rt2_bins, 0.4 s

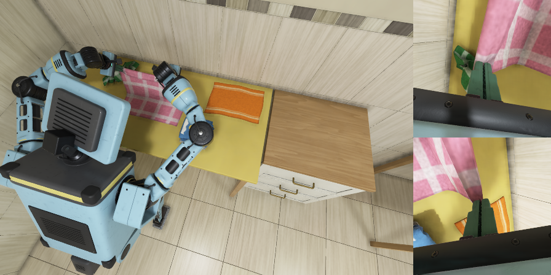R 676 -195 1033, 56 -1 -83, 83 -1 56, 2. L 675 152 1032, 55 -1 -83, -83 0 -55, 1. Base. Camera 50 -520 1787, 41 12 -90, 26 -96 -1

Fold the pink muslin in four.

0 153 128 102 128 131 128 255 153 127 101 129 133 128 255 128 128 128
